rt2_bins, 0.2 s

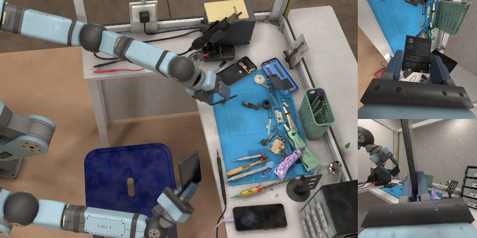R 885 -49 169, 40 76 52, 78 -58 24, 7. L 895 258 181, 70 9 -71, 71 6 70, 57. Camera 921 -563 1518, -8 47 -88, 97 26 5

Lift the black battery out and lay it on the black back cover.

0 128 128 128 128 128 128 236 135 164 113 168 143 114 107
